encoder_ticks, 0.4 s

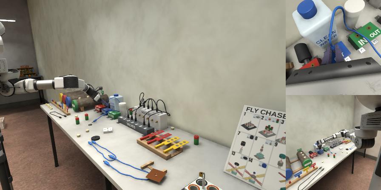R joints 38 92 -106 99 43 -74 98, 891 33 84, 66 -27 -71, -39 -92 -1, 13. Torso joints 616. Base. Camera 194 -1397 504, 59 77 -22, 79 -62 -4
2476,3096,845,3172,2534,1204,3163,13,616,0,0,2048

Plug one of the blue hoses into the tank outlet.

2474,3084,837,3169,2520,1207,3168,0,616,0,0,2048
